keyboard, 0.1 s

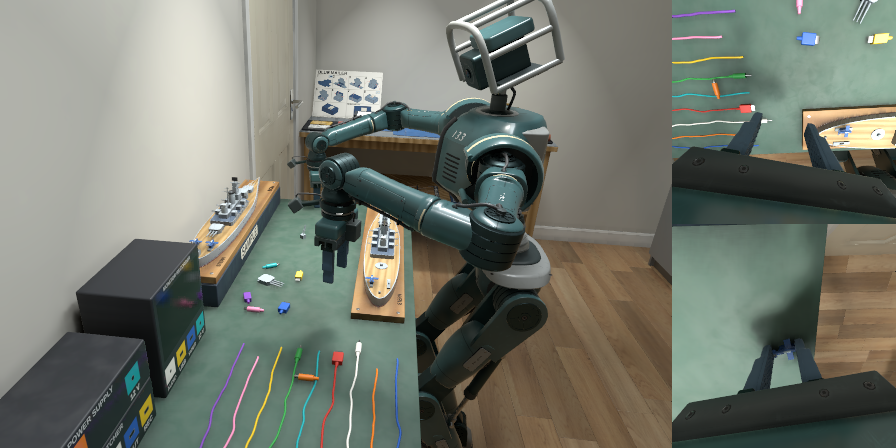R -48 640 1567, 1 100 1, -9 0 100, 31. L 13 503 874, -1 100 0, 39 0 92, 59. Base. Camera 655, 1 42 91, 100 -3 0

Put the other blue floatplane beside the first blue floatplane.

R> r15 x5
